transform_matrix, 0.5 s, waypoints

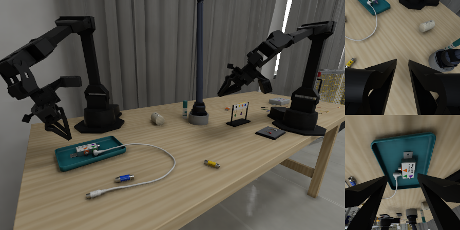R 363 -441 91, -25 34 -90, -83 -56 2, 49. L 204 44 183, -16 -63 -76, -99 14 9, 19. Camera 837 -145 294, -96 2 -29, 1 100 2
right matrix: 0.503 -0.826 -0.254 0.363 -0.752 -0.563 0.344 -0.441 -0.427 0.018 -0.904 0.091; gripper: 0.049
left matrix: -0.051 -0.987 -0.155 0.204 -0.762 0.139 -0.632 0.044 0.646 0.086 -0.759 0.183; gripper: 0.019

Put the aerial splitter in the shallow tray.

right matrix: 0.510 -0.819 -0.261 0.380 -0.746 -0.573 0.340 -0.440 -0.428 0.021 -0.903 0.128
left matrix: -0.044 -0.987 -0.152 0.205 -0.770 0.131 -0.625 0.043 0.637 0.089 -0.766 0.183
